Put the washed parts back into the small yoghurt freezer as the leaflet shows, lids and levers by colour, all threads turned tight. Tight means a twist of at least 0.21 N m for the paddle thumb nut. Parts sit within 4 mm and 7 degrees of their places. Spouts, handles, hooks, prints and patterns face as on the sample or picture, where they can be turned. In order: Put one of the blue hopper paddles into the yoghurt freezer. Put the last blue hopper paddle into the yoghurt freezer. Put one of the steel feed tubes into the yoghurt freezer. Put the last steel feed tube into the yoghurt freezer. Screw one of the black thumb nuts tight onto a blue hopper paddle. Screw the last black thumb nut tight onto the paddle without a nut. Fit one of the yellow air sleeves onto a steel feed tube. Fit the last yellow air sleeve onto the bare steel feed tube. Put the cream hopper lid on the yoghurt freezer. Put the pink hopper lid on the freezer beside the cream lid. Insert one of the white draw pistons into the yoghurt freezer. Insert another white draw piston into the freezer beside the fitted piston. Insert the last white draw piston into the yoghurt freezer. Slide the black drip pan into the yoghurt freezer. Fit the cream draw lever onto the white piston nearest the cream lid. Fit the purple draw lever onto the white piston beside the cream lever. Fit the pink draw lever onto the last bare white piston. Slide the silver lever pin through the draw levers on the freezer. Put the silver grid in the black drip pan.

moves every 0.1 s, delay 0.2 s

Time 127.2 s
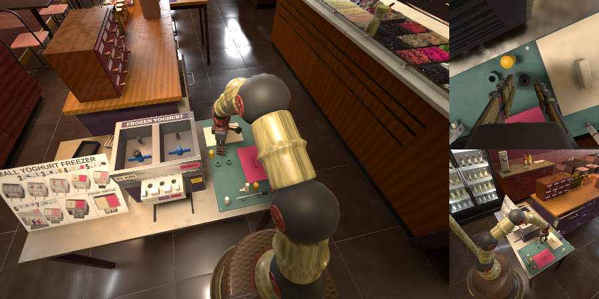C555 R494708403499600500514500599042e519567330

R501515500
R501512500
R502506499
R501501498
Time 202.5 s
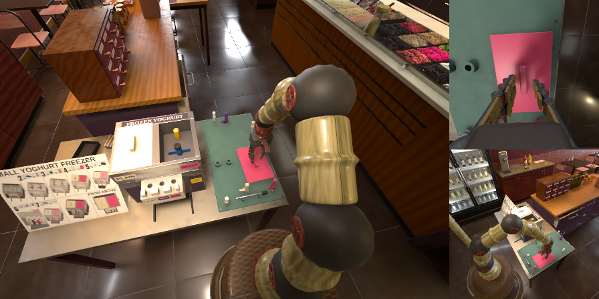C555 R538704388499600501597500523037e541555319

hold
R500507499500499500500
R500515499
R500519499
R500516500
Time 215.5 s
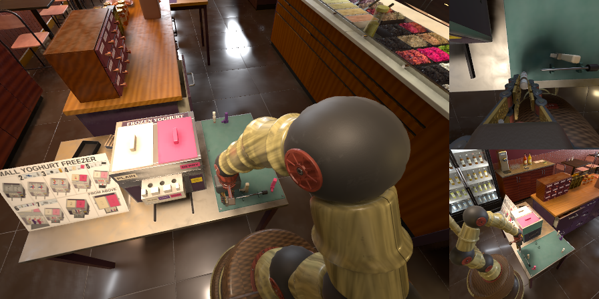C554 R501697331500600501598500521015e530541281

R501487500
R501474500
R501458500
R501451499
R501445500
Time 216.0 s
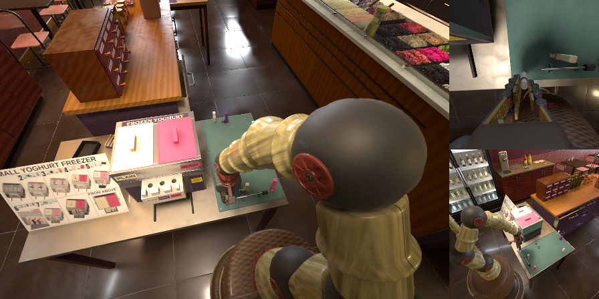C554 R501691330500600501598500521015e534537274

R501444499
R501443500
R501444500
R501444500
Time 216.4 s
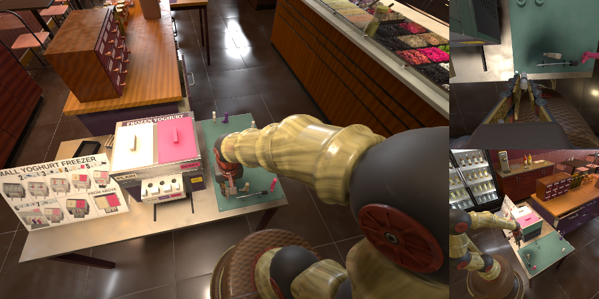C554 R501670331499600501598501521015e542532259

R500444500
R500445500
R501448499
R501458500
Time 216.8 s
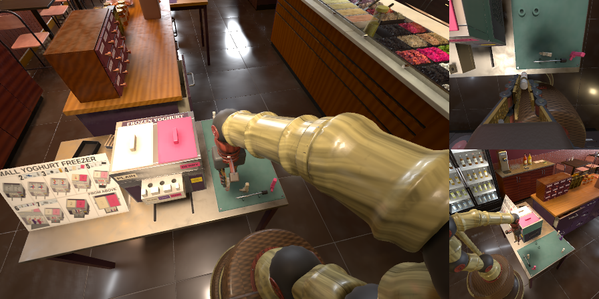C554 R501645331499600501598501521015e548530248

R501469500
R501483500
hold
hold
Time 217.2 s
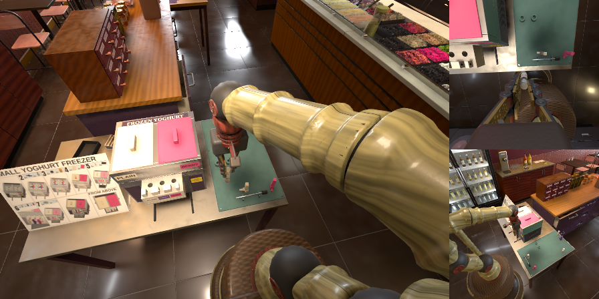C554 R501633331499600501598500521015e551530244

hold
B501503500
R501498499 B504513500
B509527500
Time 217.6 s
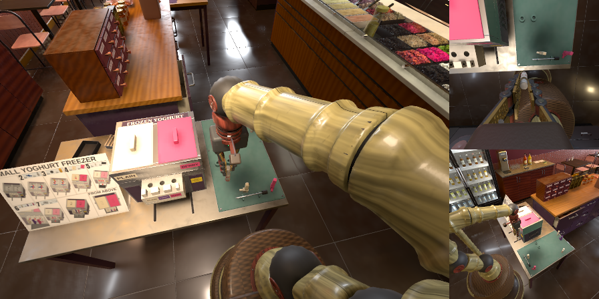C554 R501632331499600501598500521015e550530244

B513541499
B516551499
R497500499500500499500 B519559499
R500499499 B520562499
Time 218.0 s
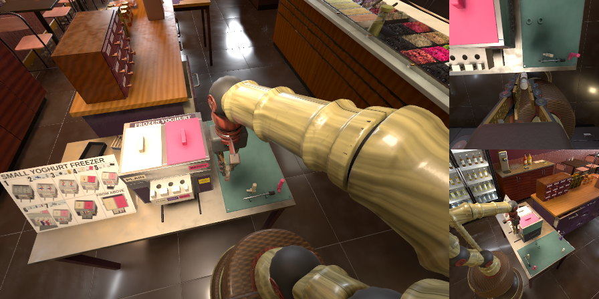C554 R500632331499600501598501521015e549530245

B520561499
B518556499
B515547499
B511535500
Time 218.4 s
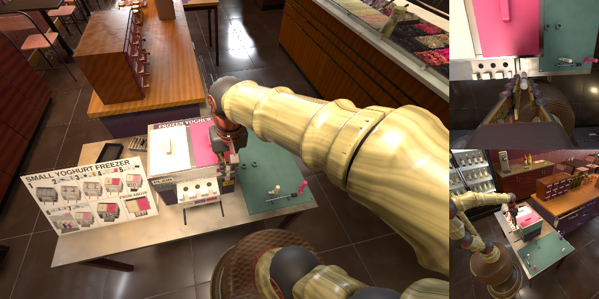C554 R501632331500600501598500521015e551530244

B506520500
hold
R504498499
hold
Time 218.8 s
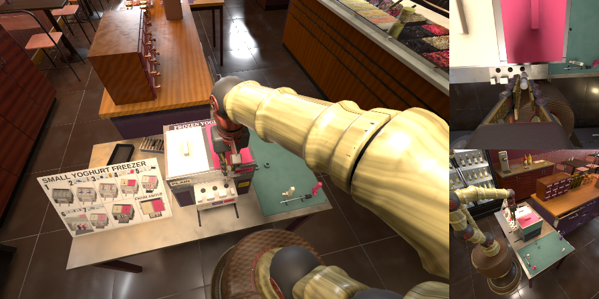C554 R502632330500600501598500521015e553530243

hold
hold
R488500497
R477501495
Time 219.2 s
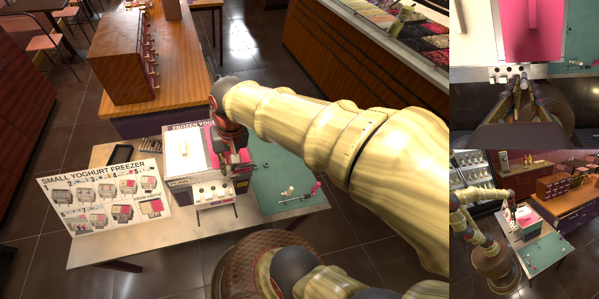C554 R501632331500600501598500521015e550530244

R463503493
R455506492
R454513492499499501500
R460521493
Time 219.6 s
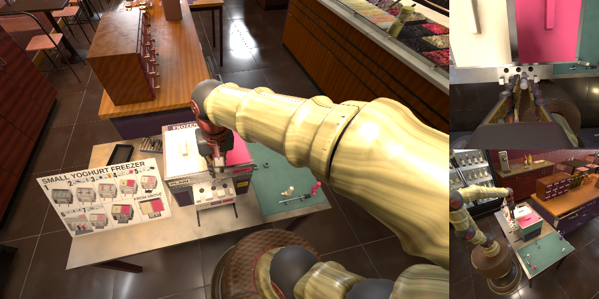C554 R487634328501600501598499521015e548529251

R476525495
R491523497
R500513498
R502504499
